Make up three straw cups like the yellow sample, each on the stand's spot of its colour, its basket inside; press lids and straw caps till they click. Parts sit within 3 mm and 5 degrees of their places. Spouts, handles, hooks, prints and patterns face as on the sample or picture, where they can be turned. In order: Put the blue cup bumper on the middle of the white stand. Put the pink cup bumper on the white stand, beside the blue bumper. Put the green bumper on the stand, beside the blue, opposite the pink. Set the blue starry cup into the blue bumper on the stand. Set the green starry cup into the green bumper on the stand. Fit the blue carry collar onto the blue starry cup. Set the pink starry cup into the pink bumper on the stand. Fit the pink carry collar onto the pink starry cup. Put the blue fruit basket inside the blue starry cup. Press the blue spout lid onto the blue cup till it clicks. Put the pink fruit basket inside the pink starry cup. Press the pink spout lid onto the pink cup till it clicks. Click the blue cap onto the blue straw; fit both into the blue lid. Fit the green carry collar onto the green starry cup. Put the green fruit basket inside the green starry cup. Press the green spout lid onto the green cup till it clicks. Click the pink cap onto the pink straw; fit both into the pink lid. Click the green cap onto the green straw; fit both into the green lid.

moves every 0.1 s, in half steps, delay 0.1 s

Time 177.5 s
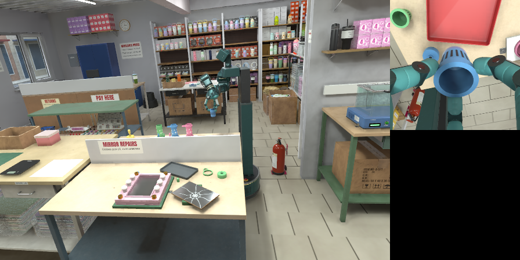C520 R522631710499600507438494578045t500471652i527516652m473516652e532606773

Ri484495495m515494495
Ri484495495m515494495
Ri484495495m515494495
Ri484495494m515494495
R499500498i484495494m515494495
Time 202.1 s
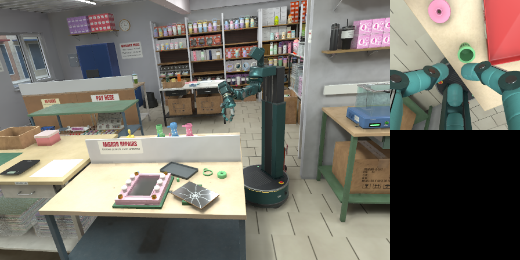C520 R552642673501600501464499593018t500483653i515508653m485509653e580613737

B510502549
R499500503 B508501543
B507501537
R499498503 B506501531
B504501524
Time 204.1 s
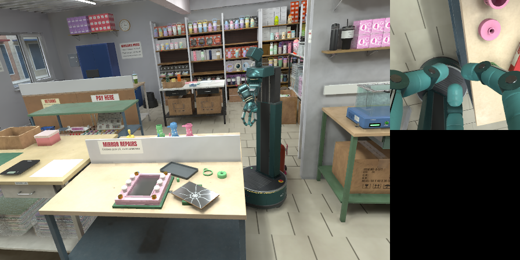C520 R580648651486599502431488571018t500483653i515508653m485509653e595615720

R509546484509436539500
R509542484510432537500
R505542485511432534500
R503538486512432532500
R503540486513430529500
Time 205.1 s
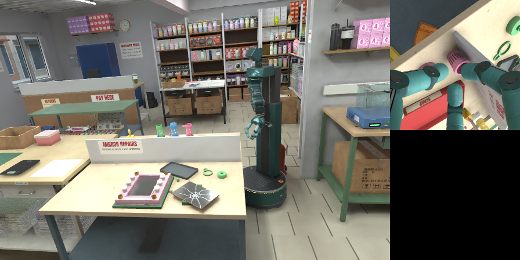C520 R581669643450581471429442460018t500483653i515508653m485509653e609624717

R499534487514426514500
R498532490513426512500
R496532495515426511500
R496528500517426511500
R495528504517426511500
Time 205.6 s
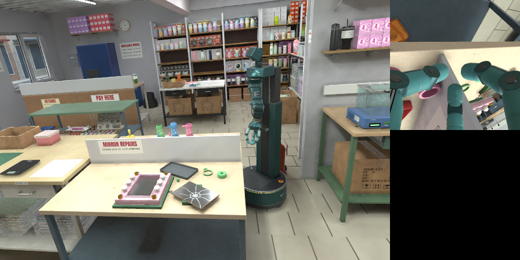C520 R581678640467582453479445420018t500483653i515508653m485509653e609629717

R492524512520426512500
R489518517520426514500
R486512525521428516500
R483506528522428517500
R477498528521430522500
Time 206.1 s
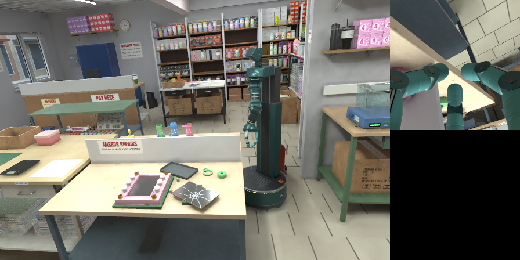C520 R579683644489588453541461417018t500483653i515508653m485509653e607637720

R473490525520430524500
R469486520518430530500
R465480515515430533500
R462480512514432535500
R461480509514434537500
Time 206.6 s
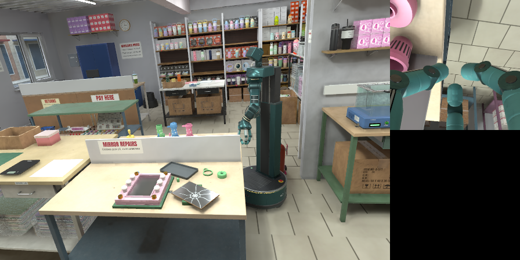C520 R571680650493592463589489456018t500483653i515508653m485509653e606647723

R461486504518436536500
R462492502521436537500
R463500497523436536500
R461506493524438536500
R460512490526440533500
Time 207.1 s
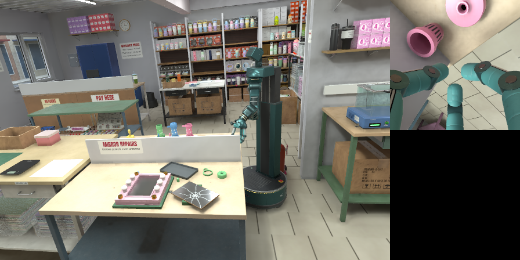C520 R560678651481594472596523514018t500483653i515508653m485509653e605654727

R463518486523446532500
R472526489518458525500
R480528493511472517500
R490518497505486509500
R497506499
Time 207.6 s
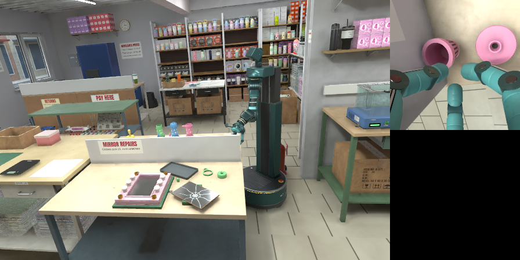C520 R552683648469593479576537553018t500483653i515508653m485509653e603657729

hold
hold
R492508486
R486518473
R487528477
R494534490t500503500i497499500m503498500
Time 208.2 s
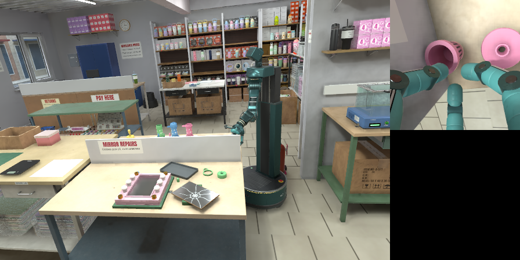C520 R551685645469593479576537553018t500483653i515508653m485509653e602654728

R499532498t500505500i496497500m505497500
R500524500t500505500i495497500
Rt500505500i495497500m505497500
R500504500t500505500i495497500m505497500
Rt500501499i499499499m501499499
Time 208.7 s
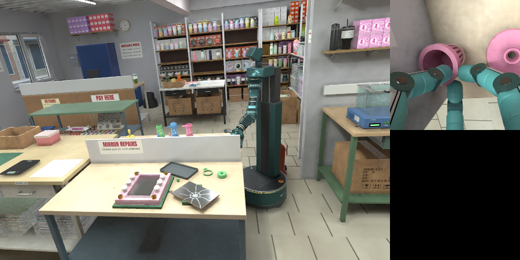C520 R550692644469593479576537553008t500487653i511506653m490506653e601653728

Rt500505497i494496496m506497496
Rt500509495i489494493m511494493
Rt500512493i486492491m514492491
Rt500511495i489494494m511494494
R500494504t500509496i493495496m508495496
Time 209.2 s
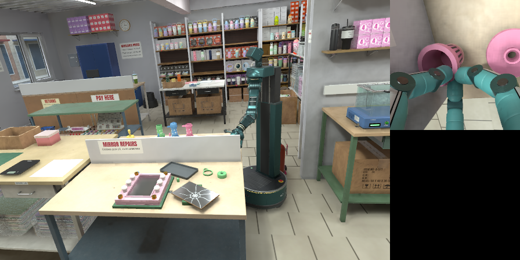C520 R550692644469593479576537553002t500488652i507504651m493504652e602654728

R502490510t500507497i494496497m506496497
R503486514i495497497m505496497
R502482516t500507497i496497498m504496497
R498470518500502500500t500506497i497497498m504497497
R492460524i497497498m503497497
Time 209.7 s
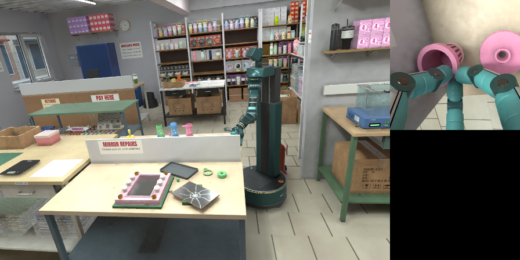C520 R550688647469593479576537553003t500488653i508504652m492505652e602657730

R481448550501506497500i497497498m503497498
R471442580501508497500i498497498m503496498
R461446600503510497500i498497498m503496498
R455456612503512497500i498497498m503496498
R449462614503516497500i498497498m503496498
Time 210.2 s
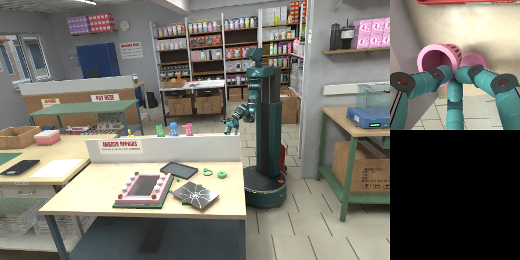C520 R544675665470593481580536548004t500488653i508505652m492505652e598662735

R445466613503518497500i498497498m502496498
R442466612504518494500i498497499m502496498
R438468612504518494500i498497499m502496498
R435466609503520497500i498497499m502496498
R434466607503522497500i498497498m502496498
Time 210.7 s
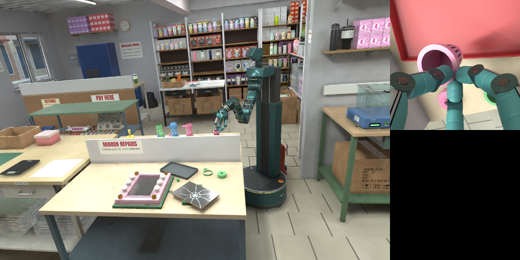C520 R529666694471595487588532536004t500488653i508505652m492505652e588666744

R432466603502522495500i498497498m502496498
R430466602502522495500i499497498m502496498
R425466601503524497500i499497499m502496499
R424468598503524497500i499497499m502496499
R421466595502524495500i499497499m502496498
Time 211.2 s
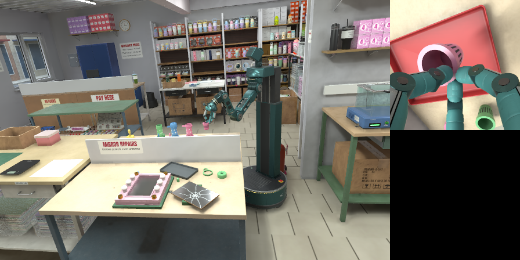C520 R511658722472596495594528518004t500488653i508505652m492505652e573662752

R417466592500522496500i499497499m502496498
R414468589500522496500i499497499m502496498
R411472586500522496500i499497499m502496498
R408484578501520497500i499497499m502496498
R411500570501516497500i499497499m502496498
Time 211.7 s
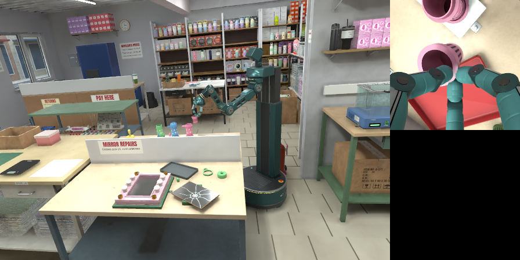C520 R488650745477597500597523498004t500488653i509505652m492505652e557650763

R431514550499512498500i499497499m502496499
R456520530i499497499m502496499
R478516510501502502500i499497499m502496498
Ri499497499m502496498
R501500497i499497499m502496498
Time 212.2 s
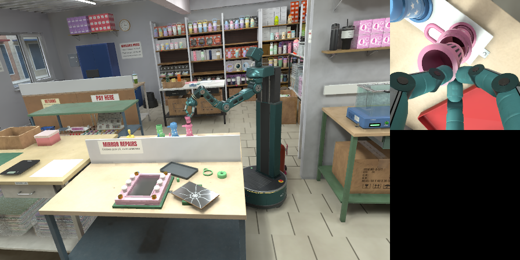C520 R475653755479598502597521491004t500488653i509505652m492505652e551644771

Ri499497499m502496498
Ri499497499m502496498
R504506500500500511500i499497499m502496498
R507512502501500519500i499497499m502496498
R507516502501500515500i499497499m502496498
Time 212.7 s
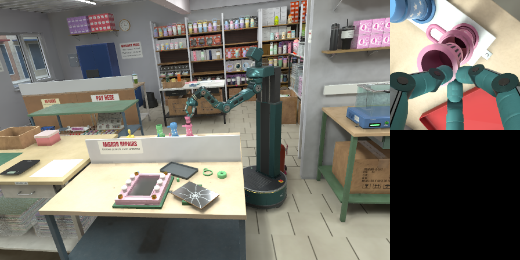C520 R475654755474596502596526491004t500488653i509505652m492505652e552646770

R503514501i499497499m502496498
R501516502i499497499m502496499
R500518500i499497499m502496499
R500524500i499497499m502496498
R502528499i499497499m502496498
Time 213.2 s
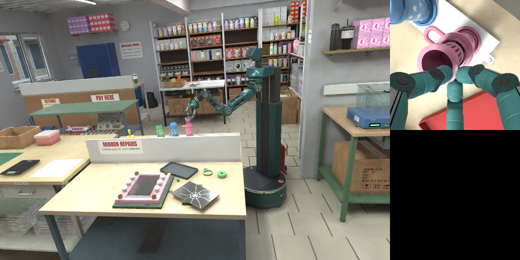C520 R476658755470595503595531491004t500488653i509505652m492505652e555653771

R502536499i499497499m502496498
R500544500i499497499m502496498
R498542501i499497499m502496498
R500532500i499497499m502496498
R500516500i499497499m502496498
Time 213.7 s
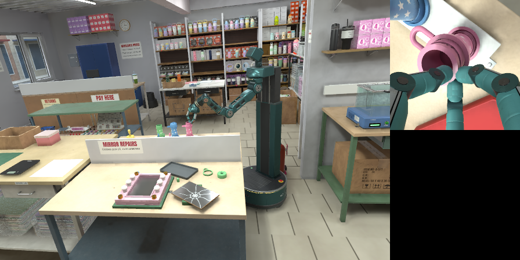C520 R476668755470595503595531491004t500488653i509505652m492505652e558659772

Ri499497499m502496498
Ri499497499m501496499
Ri499497499m501496499
Rt500504498i499498500m501497499
R500500500t500502500i500499500m500499500
Rt500499500i501500500m499500500
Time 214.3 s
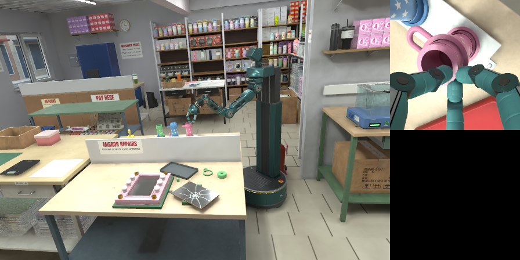C520 R476669755469595503595531491004t500488653i508505652m492505652e558660772

Rt500499500i502501500m499501500
Rt500498500i502501500m498501500
Rt500498500i503502500m498501500
Rt500495499i505503500m494503500
Rt500495499i506503500m494504500
hold
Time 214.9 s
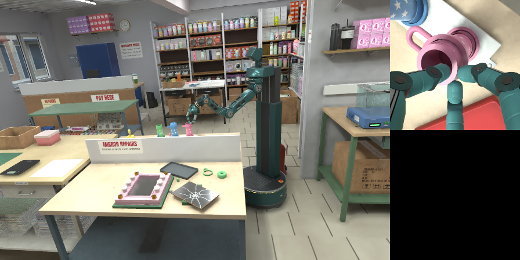C520 R476669755470595503595531491011t500484653i512507652m489506652e558660772

Ri503502501
R501488497m498501501
R504472494t500499500i502501500
R512464480499496498500t500494500i506504500m494504500
R522468462499492496500t500488500i511506500m489506500
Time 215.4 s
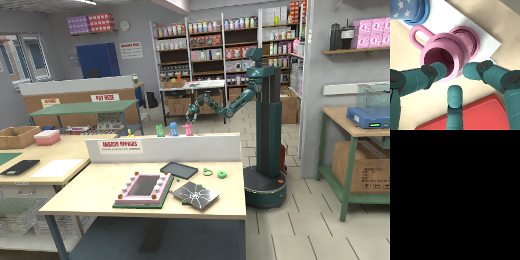C520 R476667755470595503595531491022t500480652i517510652m483510653e558659772

R537484439500486496500t500484500i514508500m486508500
R550504419502482493500t500483500i516509500m484509500
R560518404501478491500t500487500i512507500m487507500
R563524401499476492500
R565528402499476492500
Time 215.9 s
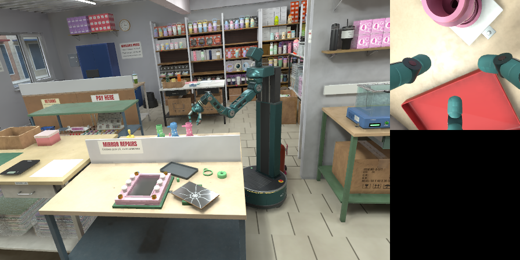C520 R487664738474597499597526504063t500459652i535520652m466520653e561657763

R567528406501478491500
R569526405501478491500
R570528404501476491500
R570528404503476490500
R571528406503476490500
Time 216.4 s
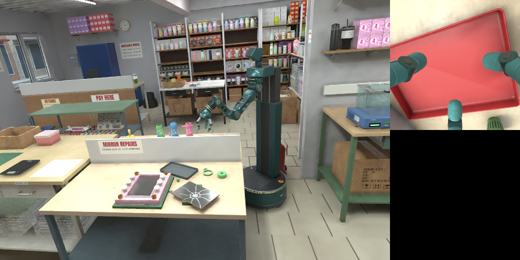C520 R505671712482598495595519525070t500456652i537522652m462522652e570660753

R572526408502476493500
R574526409502476493500
R574526409503478492500
R574526409503478492500
R575526411503478492500
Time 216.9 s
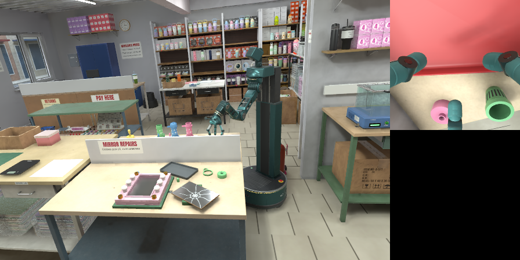C520 R524679688490599496589511545070t500456652i537522652m462522652e580658742

R578526412503478492500
R577528415503478492500
R572530421503480492500
R557530437504484494500
R537528458502490495500
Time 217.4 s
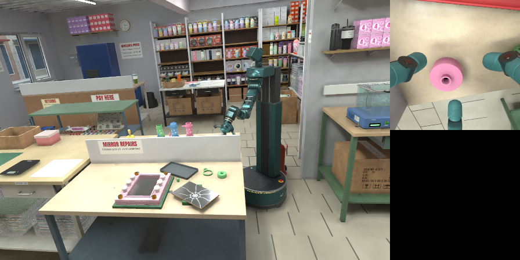C520 R544686665498600499579502562070t500456652i537522652m462522652e589651732

R520520479
R506508493
R500502500498500501500
hold
hold
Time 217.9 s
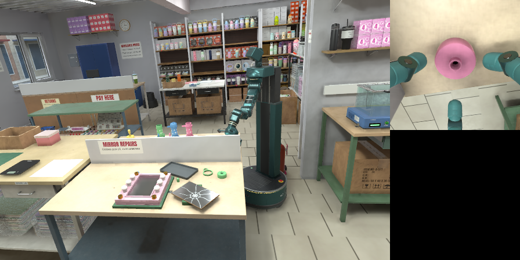C520 R550690660500600500576500565070t500456652i537522652m462522652e591648729

R498512501
R498530501
R499544503
R500544500501498502500
R500538500t500505500i496498500m504498500
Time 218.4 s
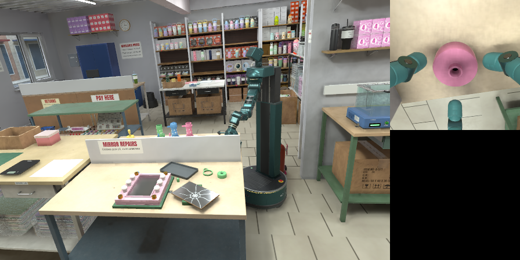C520 R549696660500600500576500565070t500456652i537522652m462522652e591650730

R500528500
R500516500t500505500i496498500m504497500
R500506500t500505500i496498500m504497500
Rt500505500i496498500m504497500
Rt500505500i496498500m504497500
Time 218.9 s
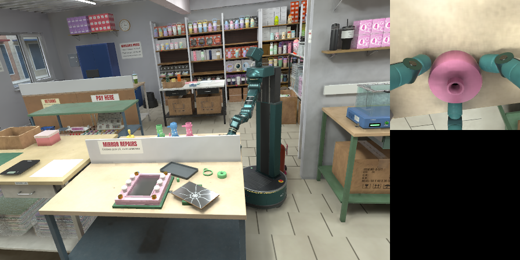C520 R549702660499600500575500566060t500462652i533519652m466519653e592651730

Rt500499500i496498500m501500500
Rt500507498i492495497m509495497
Rt500517494i479488491m522487491
R499488503t500530487i465480481m536479480
R496468506500502500500t500539480i456475469m546474468
R481450518500504500500t500539480i456475469
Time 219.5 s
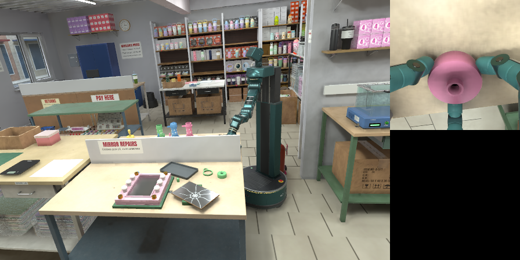C520 R549702660499600500575500566052t500466652i529517651m469518652e592651731

R463442538500508500500m545474468
R446442559500512500500
R431446578500516500500
R424452587502520499500
R421458590502520499500
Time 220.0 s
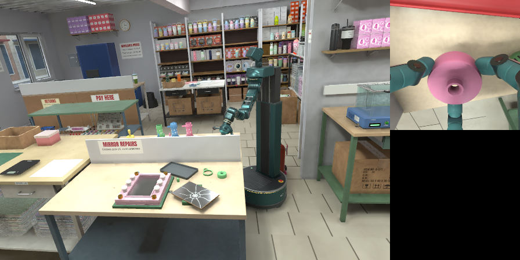C520 R539687671499600500581501559051t500466652i529517651m470518652e586653735

R421460590500520500500
R421462590500520500500
R421462590502520499500
R422460592502522499500
R424460591500522500500
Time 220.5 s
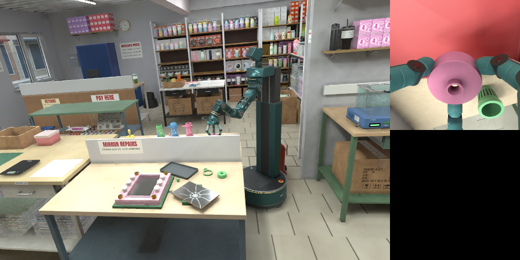C520 R518677695500600500590500543051t500466652i529517651m470518652e573653744

R424462591500522500500
R424460591501520502500
R424462593503520501500
R424462593502520499500
R424462593500522500500m545473467
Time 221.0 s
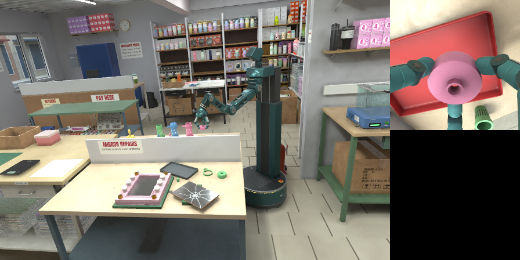C520 R498667719499600500597500525051t500466652i529517651m470518652e560646755

R424462593501522502500
R424464593501520502500
R426476593500518500500
R429494589500518500500
R442512573501516502500m545473467
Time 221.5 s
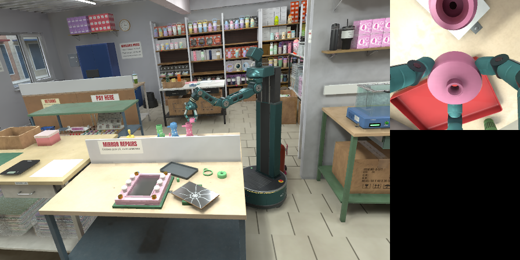C520 R478658744500600501600500507051t500466652i529517651m470518652e548633767

R459520550501510502500m545473467
R478518526m545473467
R493508509501502502500m545473467
R500502500m545473467
Rm545472467
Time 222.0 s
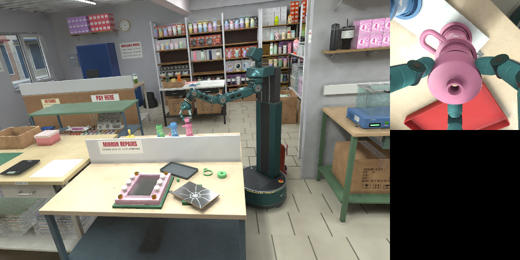C520 R469661756500600501600500499051t500466652i529517651m470518652e545628774

Rm545472467
R500504500m545472467
R502512499m545472467
R502516499m545472467
R502518499498500501500m545472467
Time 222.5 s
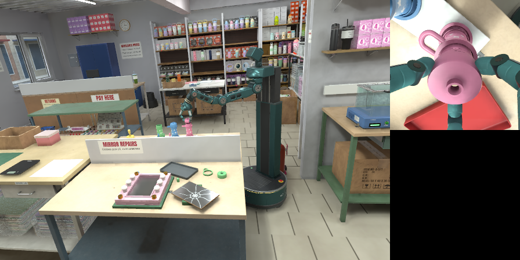C520 R469663756499600501600501498051t500466652i529517651m470518652e545630774

R500518500t500538479m545472467
R500516500m544472467
R500516500m545472467
R500518500t500538480m545472467
R500518500m545472467
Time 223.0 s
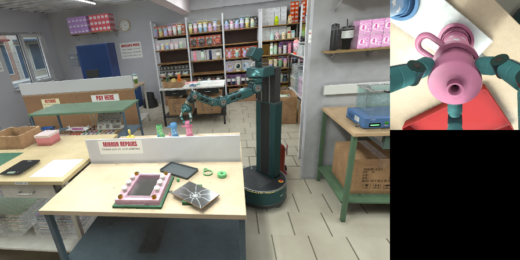C520 R469668756499600500600501498051t500467651i529517651m470518652e546633774

R500516500m545472467
R500520500m545472467
R500530500m545472467
R502538499m544472467
R500550500i457475470m544472468
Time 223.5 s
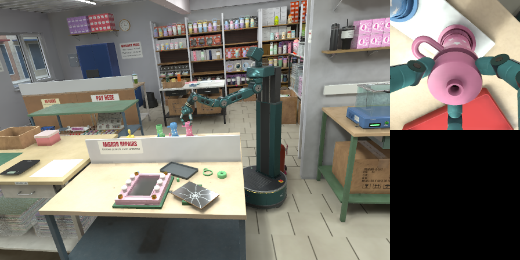C520 R469671756498600500600502498051t500467651i529517651m470518651e546636775

R499552498
hold
hold
R499532498
R499514498
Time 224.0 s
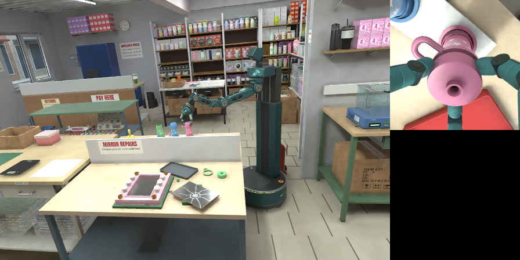C520 R469671756496600499600504498051t500466651i529517650m470517651e547637775

R499498498
R499486498
R500484500
hold
hold
